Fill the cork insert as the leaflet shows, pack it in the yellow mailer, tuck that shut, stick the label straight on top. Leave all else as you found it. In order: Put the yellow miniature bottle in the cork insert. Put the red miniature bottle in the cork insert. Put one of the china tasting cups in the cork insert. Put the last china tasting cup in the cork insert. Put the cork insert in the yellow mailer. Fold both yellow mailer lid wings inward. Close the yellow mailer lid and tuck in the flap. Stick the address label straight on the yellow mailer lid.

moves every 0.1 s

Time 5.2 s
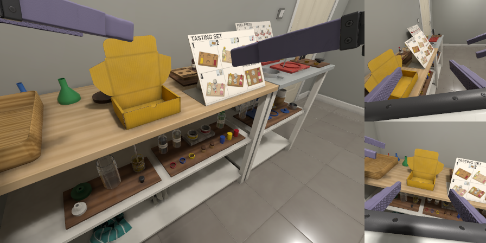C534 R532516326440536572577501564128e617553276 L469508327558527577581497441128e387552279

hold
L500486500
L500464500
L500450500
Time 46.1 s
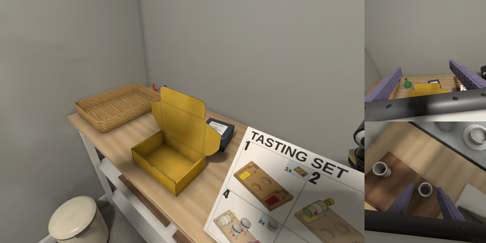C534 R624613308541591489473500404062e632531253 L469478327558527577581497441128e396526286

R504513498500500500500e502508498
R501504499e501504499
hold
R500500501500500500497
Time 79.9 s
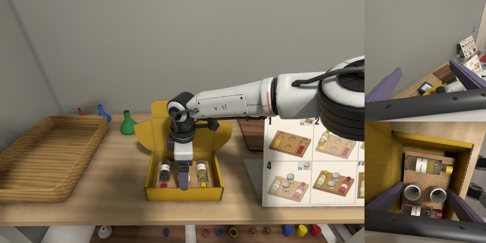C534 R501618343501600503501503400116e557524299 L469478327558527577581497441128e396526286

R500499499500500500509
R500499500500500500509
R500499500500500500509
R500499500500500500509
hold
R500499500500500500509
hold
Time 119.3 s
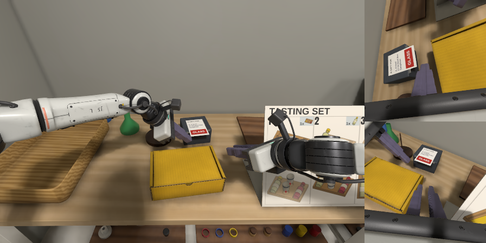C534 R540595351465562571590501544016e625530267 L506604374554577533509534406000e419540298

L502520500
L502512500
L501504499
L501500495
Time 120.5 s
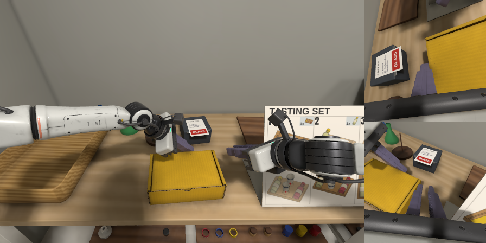C534 R540595351465562571590501544016e624530267 L508611366554577534510534407000e416539297

hold
L499487504
L498472508e500487499
L491463509500499500500e497481498
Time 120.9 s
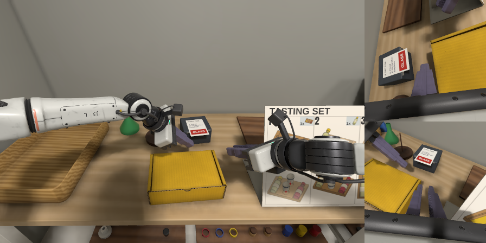C534 R540595351465562571590501544016e624530267 L508603368554577534510534406000e416536297

L482464508500497500500
L466473511500493500500
L453484515499491500500
L447490517499490500500
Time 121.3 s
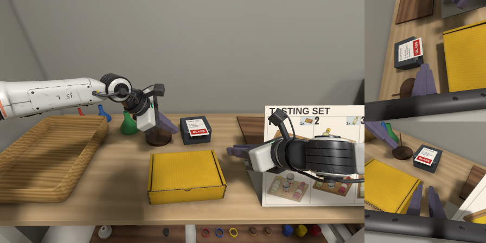C534 R540595351465562571590501544016e625530267 L491592374550577539520534408000e408530293

L446490518500490500500
L446490518501490500500
L450491516500490500500
L469494510500494500500
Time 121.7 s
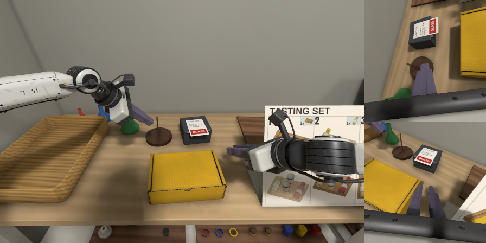C534 R540595351465562571590501544016e625530267 L469588380545577546533534412000e398530288

L490498504
hold
hold
hold
hold
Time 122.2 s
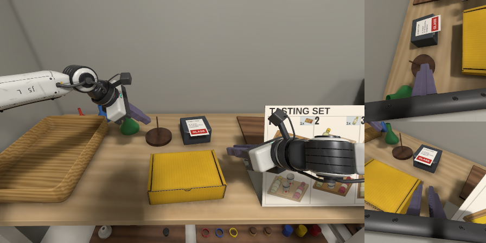C534 R540595351465562571590501544016e625530267 L468588381544577546533534412000e397530287

R499500499
R496501498499499501500
R490501495497497503500
R483501492496496505500
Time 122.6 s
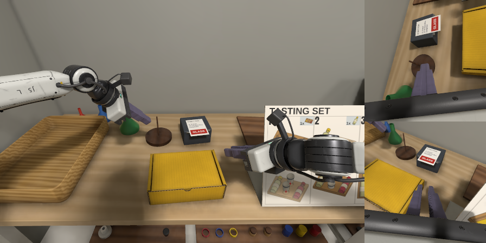C534 R537596349461562568589505546016e624529267 L468588381544577546533534412000e397530287

R476500488495495507500
R469499484493493509500
R463496481492491512500
R458491479491490514500
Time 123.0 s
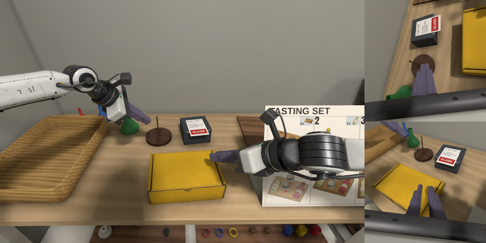C534 R523594342445562556581523554016e622529269 L468588381544577546533534412000e397530287

R454485477491490517500
R451477477491491520500
R451470477491492522500
R452462480491492524500e491499510
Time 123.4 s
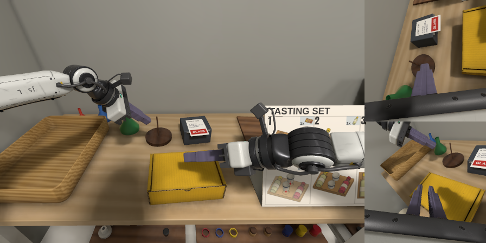C534 R502583332422548539562553558016e619528273 L468588381544577546533534412000e397530287

R454454484492494526500e490499511
R459448491493497527500e489499511
R465445496492500527500e488499512
R472443504492503528500e489500511
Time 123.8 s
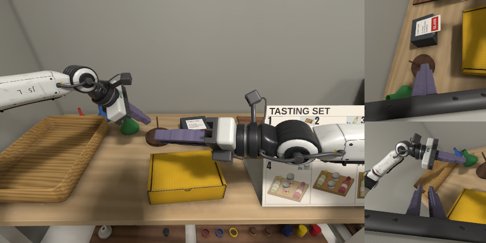C534 R485560329407518533534579552016e615528278 L468588381544577546533534412000e397530287

R481443514493507527500e488499511
R490448521493510526500e490501510
R498453527493512524500
R504461531492514522500
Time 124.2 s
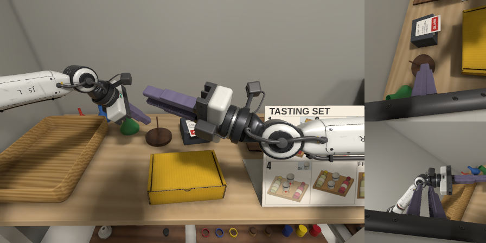C534 R481541337411491544511591541016e609527282 L468588381544577546533534412000e397530287

R510470534491516519500e488500509
R514479535491517516500e488502509
R517488534491518513500e490500508
R519496531491518510500e491499507
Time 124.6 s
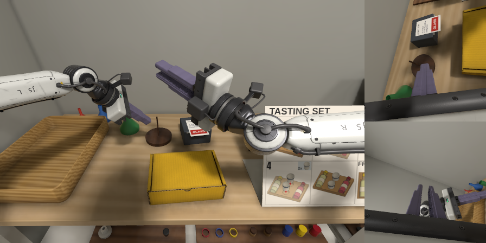C534 R487530354431479569495597525016e605527286 L468588381544577546533534412000e397530287

R519502527491516507500e491501506
R518506523491514505500e492500505
R516508519492513504500e493500505
R514508514493511503500e494500504
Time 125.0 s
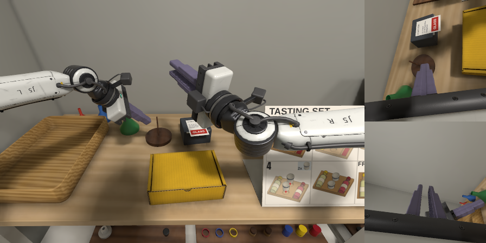C534 R495533363449484584492599514016e601527288 L468588381544577546533534412000e397530287

R511508510494509502500e495499503
R508507507496507501500e496500503
R505504504498504500500
R502502502
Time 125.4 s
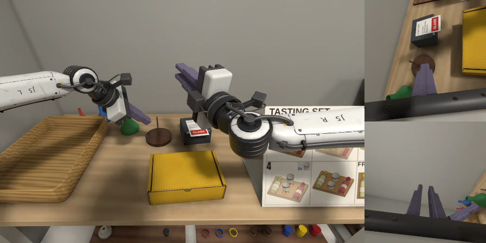C534 R498536366456488589492599510016e599528289 L468589381544577546533534412000e397530287

R500500501499500500500
R499500500
hold
hold
hold
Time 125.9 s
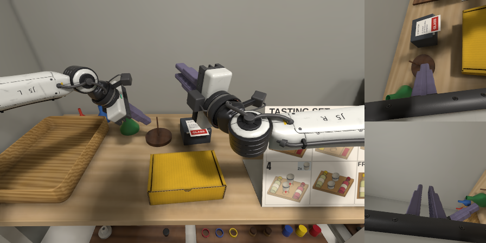C534 R498536366456489589492599509016e599527289 L468589381544577546533534412000e397530287

R508523502495503498528
R517546505489506496500
R521555506486507495500e501507500
R521555506486507494500e501503500 L500500500
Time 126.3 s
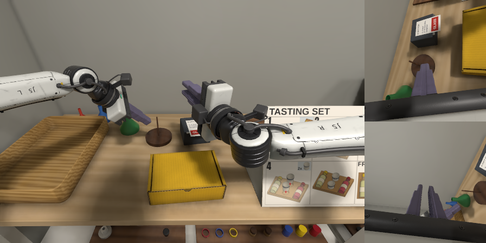C534 R504551368462503592497600496016e600530289 L468588381544577546533534412000e397530287

R519555505486507494500e498505502
R520555505486507495500e496508503
R520554505486507495500e496507503
R520555504486507494500e494507504
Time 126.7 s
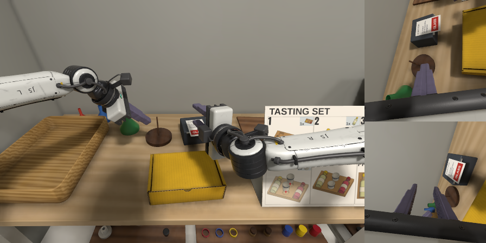C534 R512575370473525593504597476044e599533290 L468588381544577546533534412000e397530287

R519554505486507494500e492507505
R517552508487507495500 Le501496500
R510544519491505497500
R502533527496502498500
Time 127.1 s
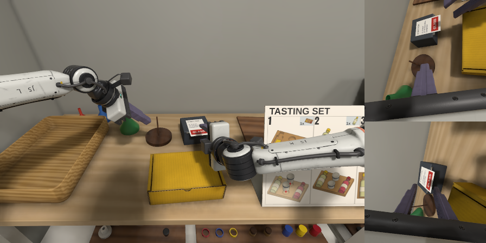C534 R519597375483542589507591459044e595537293 L468588381544577546533534412000e397529287

R500519519498501499500
hold
R499498500
hold
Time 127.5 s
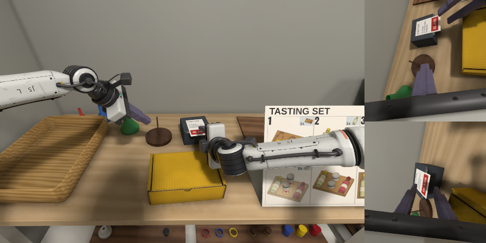C534 R519602379485544589508590457044e592540294 L468588381544577546533534412000e397529287

hold
hold
R498502510
R497504520
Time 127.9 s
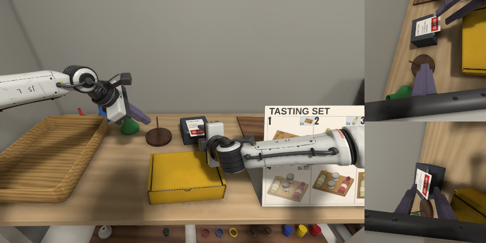C534 R518602383485544589508590457044e591540295 L468588381544577546533534412000e397529287

R497505523
R497505519
R498503511500500501500
hold
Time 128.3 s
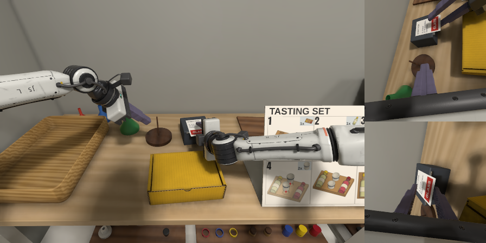C534 R517604389484544589507590457044e587543296 L468588381544577546533534412000e398529287

hold
R501500499500500500493
hold
R500500500
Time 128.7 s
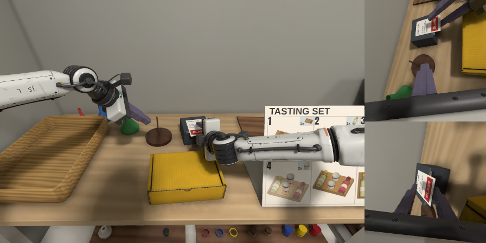C534 R517604389484544589507590457044e587543296 L468588381544577546533534412000e397529287

hold
R500500500500500500493
R500500500
R500500500500500500493
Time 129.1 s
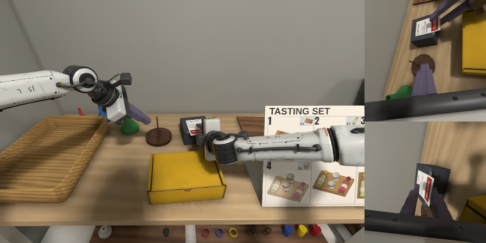C534 R517604389484544589507590457024e587543296 L468588381544577546533534412000e397529287

hold
R500500500500500500493
hold
R500500500500500500493
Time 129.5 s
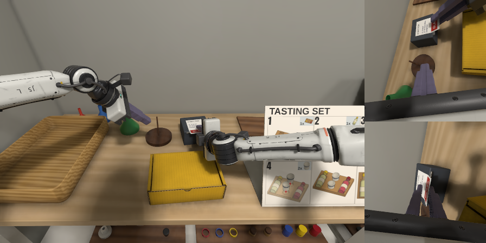C534 R517604389484544589507590457010e587543296 L468588381544577546533534412000e398529287

hold
R500500500500500500497
hold
R500500500500500500497
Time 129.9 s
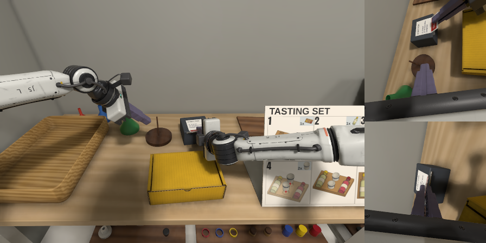C534 R517604389484544588507590457000e587543296 L468588381544577546533534412000e398529287

hold
hold
hold
R501490494e503490499 Le500500500
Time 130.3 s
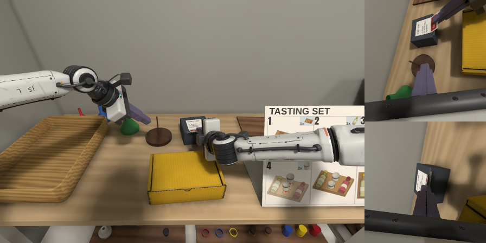C534 R517603389484544589507590457000e587543296 L468588381544577546533534412000e398529287

R502480488
R503475482
R503475480
R504475474
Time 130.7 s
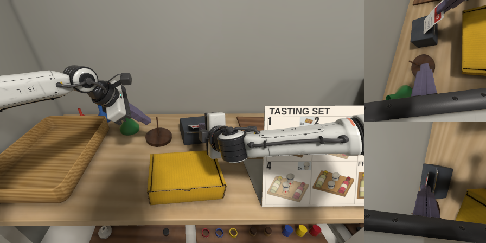C534 R519593381484544589507590457000e592536294 L468588381544577546533534412000e397529287

R504476467
R497479461499501499500e507482494
R489485457498502499500e497484499
R481491454498503500500e486490505
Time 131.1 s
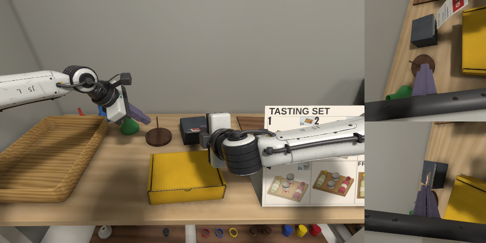C534 R516585363486545588507589455000e596528291 L468588381544577546533534412000e398529287

R476495453497503500500e478493509
R474496453497503499500e470495512
R475498455497503499500e466497512
R478508467498503500500e467502511
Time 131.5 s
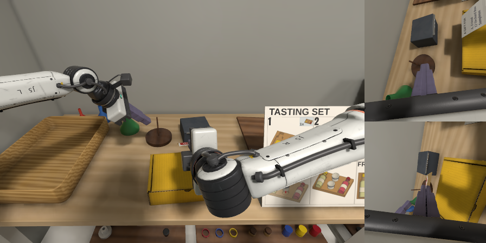C534 R506584343490549587506587452000e585526296 L468589381544577546533534412000e398529287

R483515481498502500500
R490512492
hold
hold
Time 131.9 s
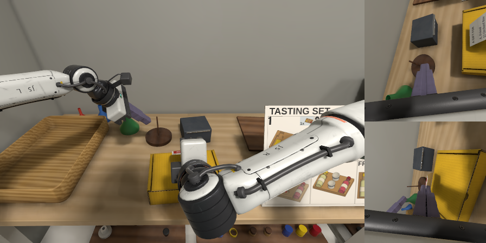C534 R503587340491550586505587451000e578528298 L468588381544577546533534412000e398529287

hold
R502501500
R504503499
R503511498
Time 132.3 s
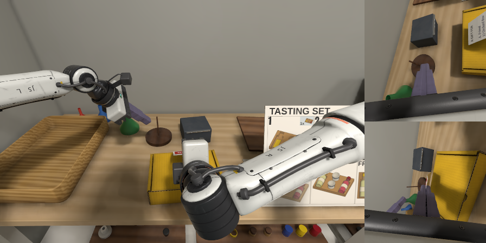C534 R504588340491550586505587451000e578528298 L468588381544577546533534412000e397529287

R501518497 L503500497499500500500
R500520494 L515500484495502498500
R501519491 L530500470491505495500
R501518490 L537500463489506494500
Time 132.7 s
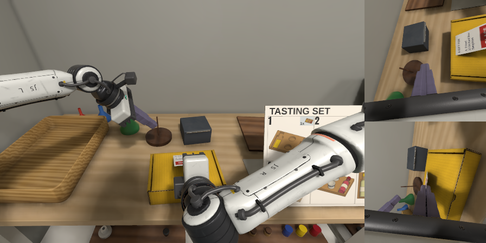C534 R504597337491550586505587451000e577534299 L477588372550578537530524408000e398529287

R501518492 L537499461488505495500
R500518494 L536499461487506495500
R500516496499501500500e495507502 L536500463488506495500
R500509498 L533509470490505495500
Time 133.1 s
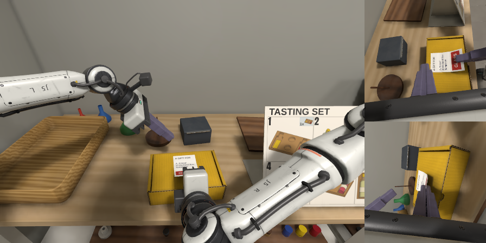C534 R504605335492550586504586450000e575540300 L493589356558579519524506403000e401530289

R500503499500500500500 L529518477492504496500
L522528489
R500499500500500500514 L515532499
R500498500 L508528501
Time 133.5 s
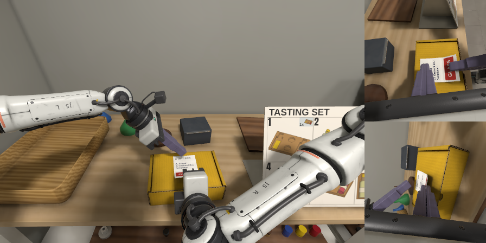C534 R504605334491550586505587450000e574540300 L501601352560579513521500402000e406536293

R500497500 L502520501
R500497500 L500515501
R500497500 L499514500
L499508500
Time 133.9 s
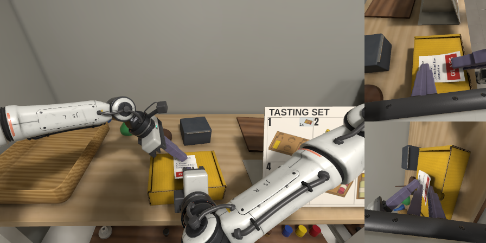C534 R504604335491550586505587450014e575539300 L502607353561578514521500402000e407540294

hold
L499506500499500501500
R500501498
R502499487
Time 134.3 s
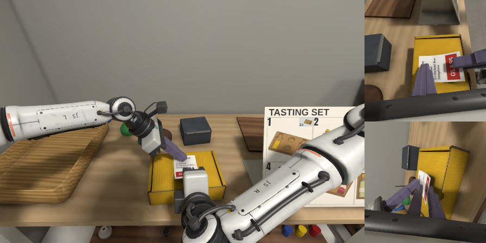C534 R504604334492550586505587450014e574539300 L502607353561578513521500402000e407540294

R504496477 L499505500
R509484480 L499500500
R514472489e514480496 L499495497
R517465496e521473493 L502493482e492487495
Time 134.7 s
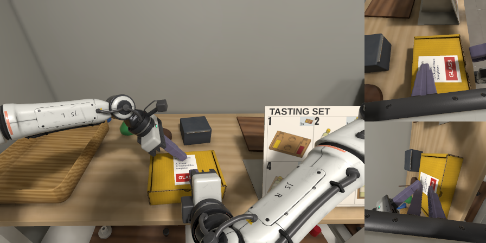C534 R509594326491550586505587450014e577535299 L502605351560579513521500402000e406538293

R516467497 L503497468
R510479499 L502504475
L500511491
R500500501 L500509500
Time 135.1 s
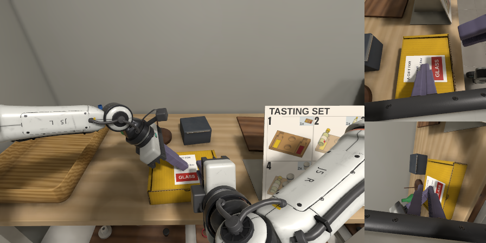C534 R513587326491550586505586450014e584529296 L503606343560579513521500402000e403535291

hold
L500499500
L500494497
L502493482
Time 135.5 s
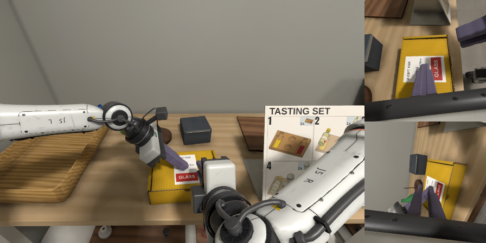C534 R513587326491550586505587450014e583529296 L503605341560579513521500402000e403535291

L503497469
L502506476
L501511491
L500510499
